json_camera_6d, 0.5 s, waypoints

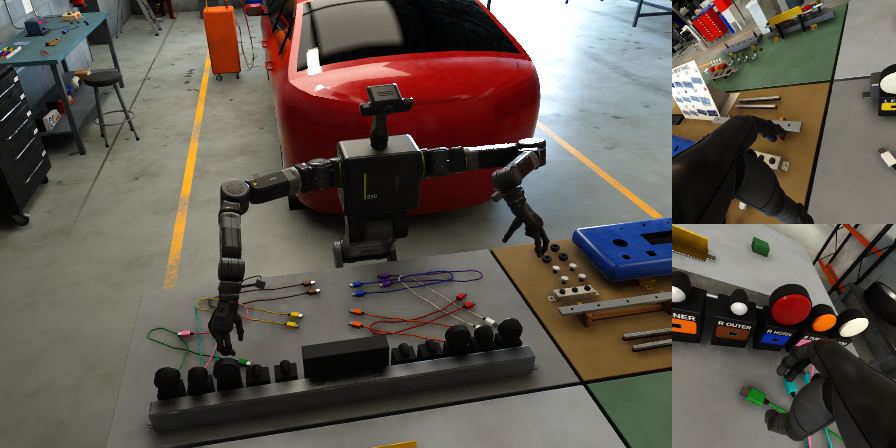R -296 354 1514, 16 85 50, -34 53 -78, 44, tips 15 17 124, 24 77 125, 6 76 125, -10 40 66, -21 39 59. L 593 70 1638, -6 89 46, -75 -34 56, 96, tips 15 12 123, 24 -105 124, 6 -106 125, -10 -40 66, -21 -39 60. Base. Camera 1191, -3 -84 -55
{"right": {"position": [-0.296, 0.354, 1.514], "rotation": [0.926, 0.048, -0.374, -0.341, 0.526, -0.779], "gripper": 0.044, "thumb": [0.015, 0.017, 0.124], "index": [0.024, 0.077, 0.125], "middle": [0.006, 0.076, 0.125], "ring": [-0.010, 0.040, 0.066], "little": [-0.021, 0.039, 0.059]}, "left": {"position": [0.593, 0.070, 1.638], "rotation": [-0.656, 0.315, -0.686, -0.752, -0.342, 0.563], "gripper": 0.096, "thumb": [0.015, 0.012, 0.123], "index": [0.024, -0.105, 0.124], "middle": [0.006, -0.106, 0.125], "ring": [-0.010, -0.040, 0.066], "little": [-0.021, -0.039, 0.060]}, "base": [0.000, 0.000, 0.000]}

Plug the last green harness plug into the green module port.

{"right": {"position": [-0.283, 0.395, 1.533], "rotation": [0.940, 0.025, -0.340, -0.300, 0.533, -0.791], "gripper": 0.033, "thumb": [0.015, 0.023, 0.124], "index": [0.024, 0.070, 0.125], "middle": [0.006, 0.069, 0.125], "ring": [-0.010, 0.040, 0.066], "little": [-0.022, 0.039, 0.060]}, "left": {"position": [0.593, 0.070, 1.638], "rotation": [-0.656, 0.314, -0.686, -0.752, -0.343, 0.562], "gripper": 0.096, "thumb": [0.015, 0.012, 0.123], "index": [0.024, -0.106, 0.124], "middle": [0.006, -0.106, 0.125], "ring": [-0.010, -0.040, 0.066], "little": [-0.021, -0.039, 0.059]}, "base": [0.000, 0.000, 0.000]}
